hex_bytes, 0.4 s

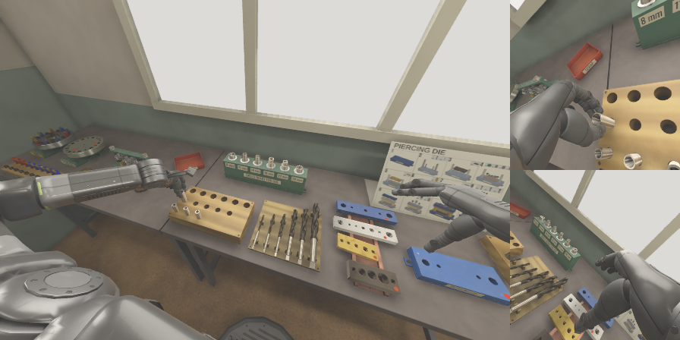R 337 312 207, -18 93 33, -14 -36 92, 96, tips 15 -12 123, 21 106 124, 4 106 125, -13 107 122, -28 104 102. L -302 523 467, 0 100 0, 21 0 -98, 17, tips 15 -29 124, 24 -60 126, 6 -61 126, -10 -41 66, -22 -39 59. Base. Head 21 41. Camera 626, 0 65 76, 100 0 0

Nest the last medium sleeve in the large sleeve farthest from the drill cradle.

8008008008008008000008008008008008008008008008008008008008008008008048027B3800800800FFF8107477BD7F08717DC7F68697DA8018017CB80C8027D7800800800800800
